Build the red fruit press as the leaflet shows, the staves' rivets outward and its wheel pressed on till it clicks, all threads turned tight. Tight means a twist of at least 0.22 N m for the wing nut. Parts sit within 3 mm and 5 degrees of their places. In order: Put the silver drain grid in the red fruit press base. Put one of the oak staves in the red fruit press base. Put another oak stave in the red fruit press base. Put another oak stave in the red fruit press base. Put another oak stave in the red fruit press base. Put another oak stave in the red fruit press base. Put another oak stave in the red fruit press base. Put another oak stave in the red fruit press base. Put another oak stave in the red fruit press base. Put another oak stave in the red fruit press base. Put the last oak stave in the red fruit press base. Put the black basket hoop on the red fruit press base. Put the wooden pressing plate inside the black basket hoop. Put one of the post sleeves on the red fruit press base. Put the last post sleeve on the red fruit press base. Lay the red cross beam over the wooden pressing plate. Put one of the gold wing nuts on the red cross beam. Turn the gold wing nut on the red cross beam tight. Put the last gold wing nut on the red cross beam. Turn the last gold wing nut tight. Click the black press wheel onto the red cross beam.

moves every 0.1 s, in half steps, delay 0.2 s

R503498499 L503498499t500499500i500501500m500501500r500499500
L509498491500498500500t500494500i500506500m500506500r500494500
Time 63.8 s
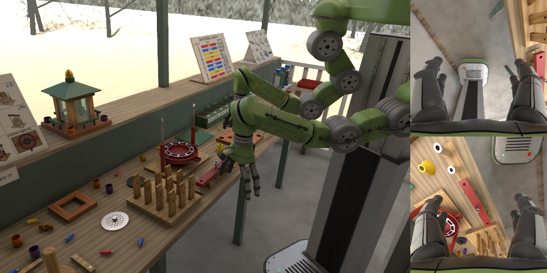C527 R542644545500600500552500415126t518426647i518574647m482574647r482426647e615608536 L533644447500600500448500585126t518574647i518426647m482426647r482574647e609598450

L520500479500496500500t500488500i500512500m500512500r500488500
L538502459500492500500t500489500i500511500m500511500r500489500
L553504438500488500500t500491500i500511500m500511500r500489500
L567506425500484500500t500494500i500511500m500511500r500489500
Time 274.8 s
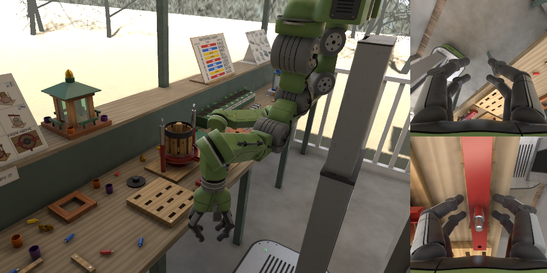C527 R520689533500600500584500445052t519466646i518534646m482534646r482466646e595615547 L509648394500600500400500491032t518524646i518476646m482476646r482524646e555603452

Rt500504500i500495500m500495500r500505500
Rt500504500i500495500m500495500r500505500
Rt500504500i500495500m500495500r500505500
Rt500504500i500495500m500495500r500505500
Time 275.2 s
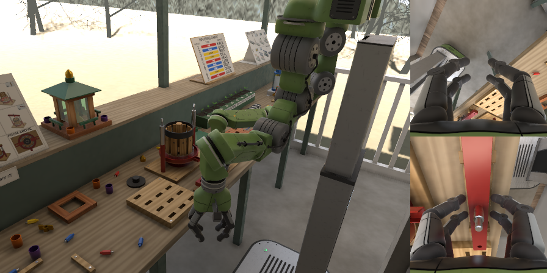C527 R520689533500600500584500445042t519471646i518528646m482529646r482472646e595615547 L509648394500600500400500491032t518524646i518476646m482476646r482524646e555603452

Rt500504500i500495500m500496500r500505500
Rt500504500i500501500m500500501r500499500
Rt500501500i500498499m500498499r500502499
Rt500512496i500480493m500480493r500520493
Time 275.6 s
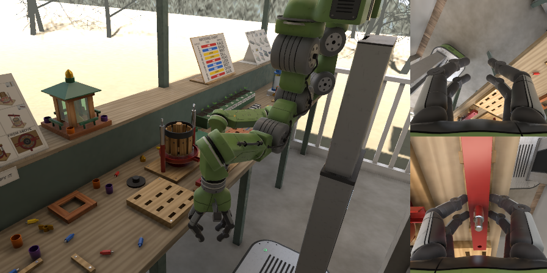C527 R520689533500600500584500445034t519476647i518526647m482526647r482475647e595615547 L509648394500600500400500491032t518524646i518476646m482476646r482524646e555603452

Rt500524490i500463483m500463483r500537483
R502496501t500532484i500454474m500455474r500546474
R502480501
R500460500r500545474
R497430501
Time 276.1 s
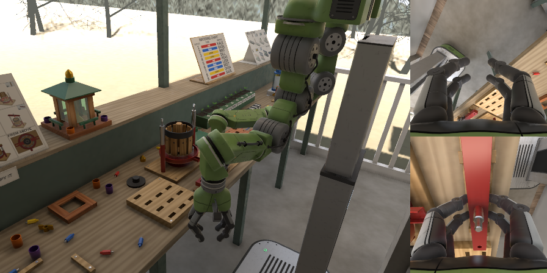C527 R520689533500600500584500445029t519477646i518522646m482523646r482477646e596615547 L509648394500600500400500491032t518524646i518476646m482476646r482524646e555603452

R496404503
R486388509
R475388516
R461396527
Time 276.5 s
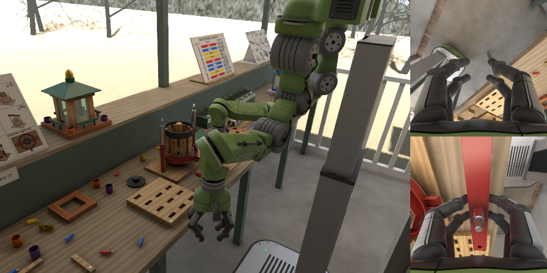C527 R519674534499600500584500445029t519478646i518523646m482523646r482478646e596613547 L509648394500600500400501491032t518524646i518476646m482476646r482524646e555603452

R447400535
R440404541
R436408543
R436410543
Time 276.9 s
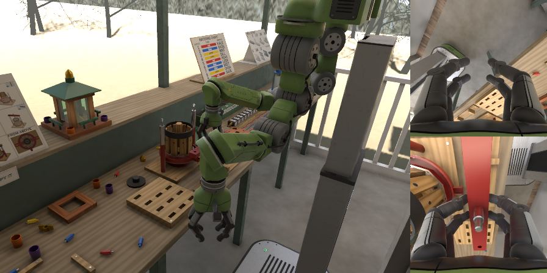C527 R510654540500600500584500445029t519478646i518523646m482523646r482478646e588605548 L509648394500600500400500491032t518524646i518476646m482476646r482524646e555603452

R438410544
R441412543
R439412542
R445418539
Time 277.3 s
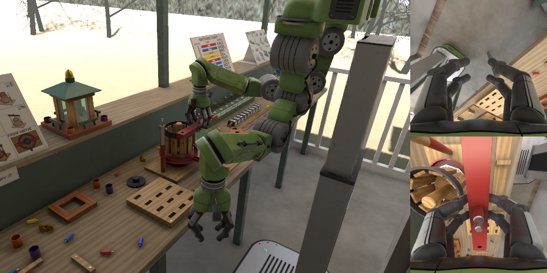C527 R495634550500600500584500445029t519478646i518523646m482523646r482478646e570589551 L509648394500600500400500491032t518524646i518476646m482476646r482524646e555603452

R452428536
R465450527
R476472519
R491498509
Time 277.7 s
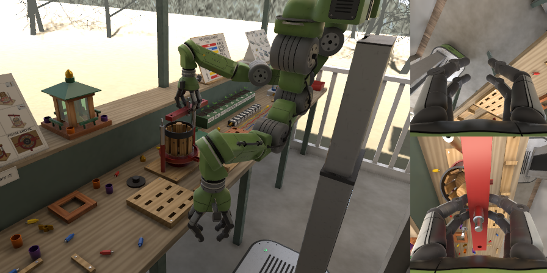C527 R485621557500600500584499445029t519478646i518523646m482523646r482478646e561579554 L509648394500600500400500491032t518524646i518476646m482476646r482524646e556603452

R498512504
R504512500
R504502500
hold
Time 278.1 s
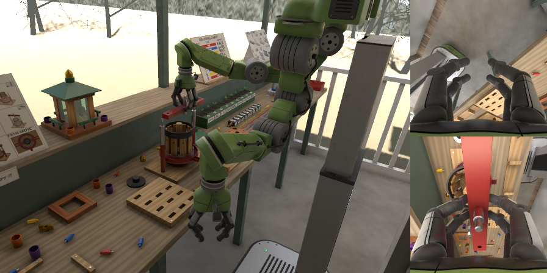C527 R482623559500600500584500445029t519478646i518523646m482523646r482478646e558577555 L509648394500600500400500491032t518524646i518476646m482476646r482524646e556603452

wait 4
R506492501
hold
hold
hold
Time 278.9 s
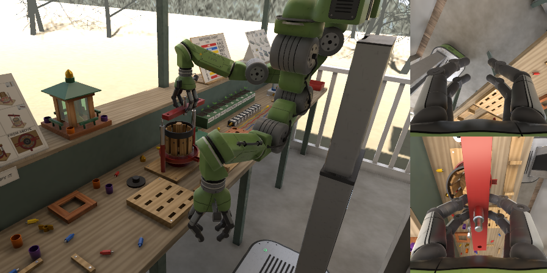C527 R482623559500600500584500445029t519478646i518523646m482523646r482478646e558577555 L509648394500600500400500491032t518524646i518476646m482476646r482524646e556603452

R492494507
R479496514
R472496519
R474498520498500499500
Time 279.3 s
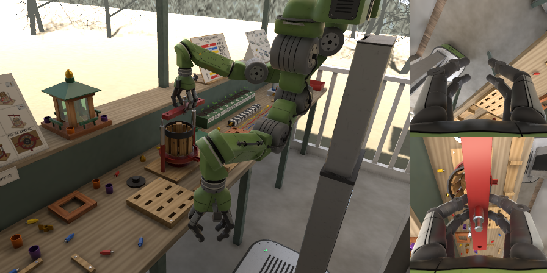C527 R480623560500600500584500445029t519478646i518523646m482523646r482478646e556576556 L509648394500600500400500491032t518524646i518476646m482476646r482524646e556603452

R481500515
R494504508
R502506501
R504506500
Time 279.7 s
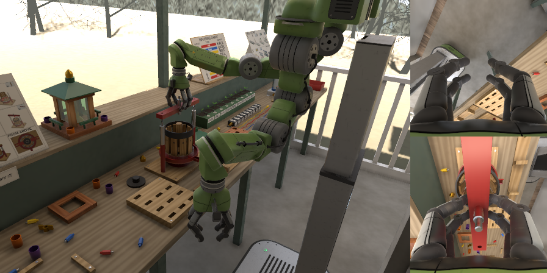C527 R475624563501600499584499445029t519478646i518523646m482523646r482478646e552573557 L509648394500600500400501491032t518524646i518476646m482476646r482524646e556603452

R504506500
R504506500
hold
hold
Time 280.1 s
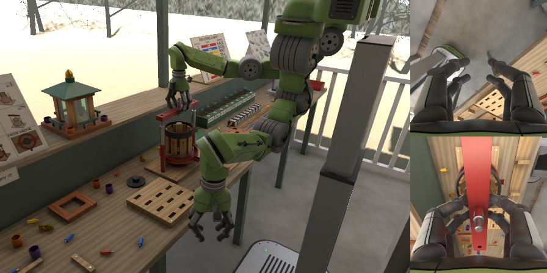C527 R475627563501600499584499445029t519478646i518523646m482523646r482478646e551574557 L509648394500600500400500491032t518524646i518476646m482476646r482524646e556603452

Re503482499
Re503480499
hold
hold
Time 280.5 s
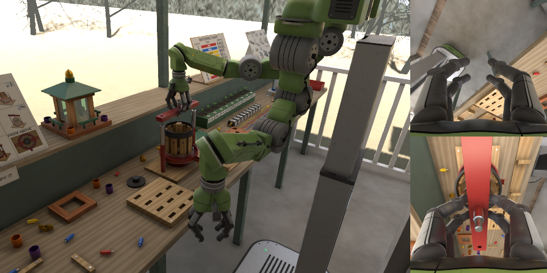C527 R475627563500600499584499445029t519478646i518523646m482523646r482478646e552574557 L509648394500600500400501491032t518524646i518476646m482476646r482524646e556603452

R504508500502500501500
R504522502
R504528500
R504524502t500524489i500465483m500465483r500535483
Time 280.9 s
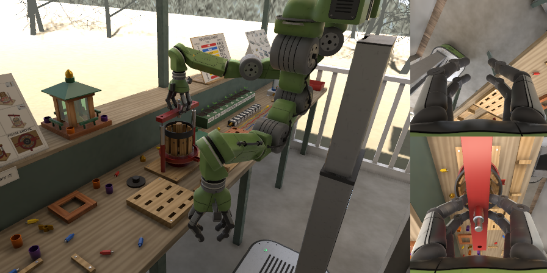C527 R475629563500600500584500445029t519478646i518523646m482523646r482478646e552574557 L509648394500600500400500491032t518524646i518476646m482476646r482524646e556603452

Rt500508497i500487496m500487496r500513496
R504500500t500499500i500500501m500500501r500500501
Rt500499500i500501500m500501500r500499500
Rt500499500i500501500m500501500r500499500
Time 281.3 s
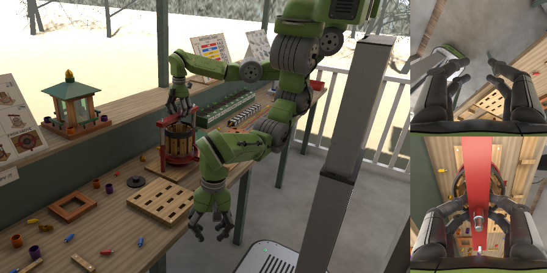C527 R475633563500600500584500445032t519476646i518524646m482524646r482476647e552576557 L509648394500600500400500491032t518524646i518476646m482476646r482524646e556603452

Rt500499500i500501499m500501499r500499499
Rt500495500i500506500m500506500r500494500
Rt500491501i500508500m500508500r500491500
Rt500494500r500493500
Rt500497500i500503500r500497500
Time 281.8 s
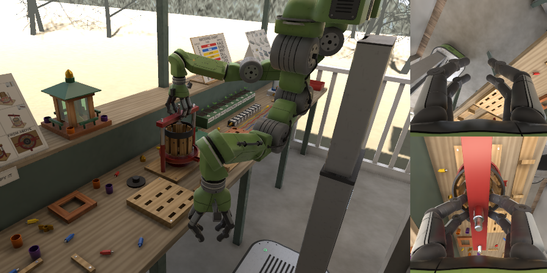C527 R475634563500600500584500445041t519472646i518528646m482528646r482472646e552576557 L509648394500600500400500491032t518524646i518476646m482476646r482524646e555603452

R504496500m500501500
R504482502
R504464502
R505446503
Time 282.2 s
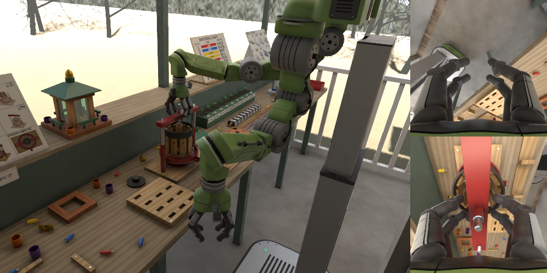C527 R475633563500600500584500445050t519467646i518533646m482533646r482467647e552576557 L509648394500600500400500491032t518524646i518476646m482476646r482524646e556603452

R510442507t500502500i500497500m500497500r500503500
R520456522500502500500t500508500i500492500m500492500r500508500
R533478540500504500500t500511500i500488500m500488500r500512500
R550494565500506500500t500511500i500488500m500488500r500512500
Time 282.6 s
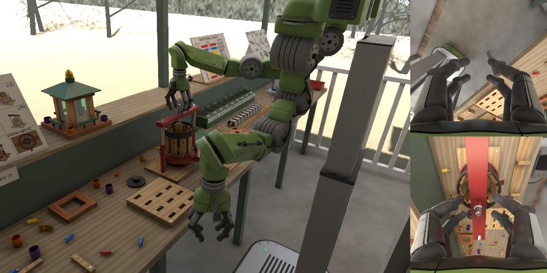C527 R476624564500600500584500445049t519467646i518532646m482532646r482467647e552572557 L509648394500600500400500491032t518524646i518476646m482476646r482524646e555603452

R563500583500506500500t500503500i500495499m500495499r500505499 L504498502
R569504591499506497500t500514496i500480493m500480493r500520493
R572504595499508497500t500503500i500498500m500497500r500503500
R575506594501508498500t500509497i500488496m500488496r500512496
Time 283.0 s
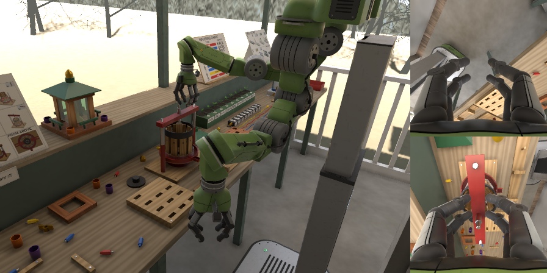C527 R486622578499600500581501442024t519479646i518519646m482519646r482480646e562576565 L509648394500600500400500491032t518524646i518476646m482476646r482524646e556603453

R577508590501508498500t500496502i500507503m500507503r500494503
R579512587501508498500
R582514584501508498500
R589518581501508498500t500499501
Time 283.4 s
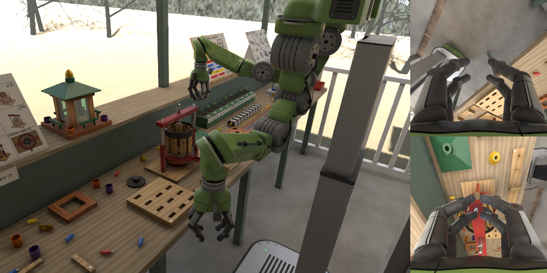C527 R499623595499600500578501438007t519487644i518510643m482510643r482490644e571579570 L509648394500600500400500491032t518524646i518476646m482476646r482524646e555603452

R590520577501508498500
R593524572501508498500
R593526567500508500500
R596530562500508500500
